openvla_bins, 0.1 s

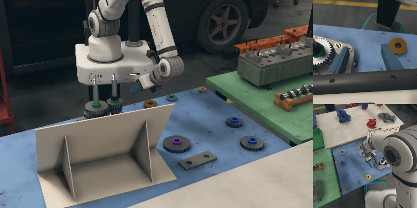R -63 -59 1681, -52 32 80, 74 -31 60, 60. Base. Camera 902, 2 -88 -48

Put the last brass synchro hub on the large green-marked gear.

135 131 144 129 147 139 169 128 128 128
